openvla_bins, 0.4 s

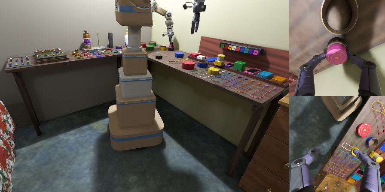R 298 -390 938, -2 87 49, 45 -43 78, 89, tips 0 -53 146, 0 53 146. L 301 -565 1749, 19 86 48, -3 -48 88, 51, tips 0 34 146, 0 -34 146. Base. Camera 1142, 3 -87 -49

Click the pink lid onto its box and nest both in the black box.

128 128 128 128 128 128 181 128 128 128 128 128 128 128 131 130 128 128 128 72 128 129 128 128 126 128 128 128 128
